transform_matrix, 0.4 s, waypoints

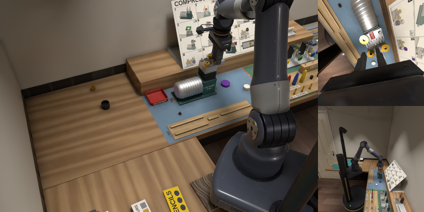R 345 -368 186, 1 0 -100, 70 -71 0, 30. Base. Camera 79 685 964, 32 -63 -71, -89 -46 1
matrix: 0.713 0.701 0.008 0.345 0.701 -0.713 0.002 -0.368 0.007 0.004 -1.000 0.186; gripper: 0.030
base: 0.000 0.000 0.000

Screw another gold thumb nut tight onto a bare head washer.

matrix: 0.248 0.969 0.006 0.345 0.969 -0.248 0.002 -0.369 0.003 0.005 -1.000 0.186; gripper: 0.000
